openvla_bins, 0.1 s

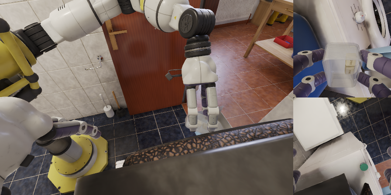R -202 186 313, 8 65 75, 22 -75 63, 202, tips 29 -117 235, 29 116 235, -29 116 235, -29 -116 235. L 206 87 509, 14 96 25, 26 -28 93, 70, tips 29 48 234, 29 -48 234, -29 -48 234, -29 48 234. Camera 566, -8 -65 -75

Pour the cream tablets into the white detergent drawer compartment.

128 128 128 128 128 128 255 128 128 128 128 128 128 128 128 128 128 128 128 135 125 130 123 115 127 69 128 128 128 128 128 128 128 128 128 128 128 128
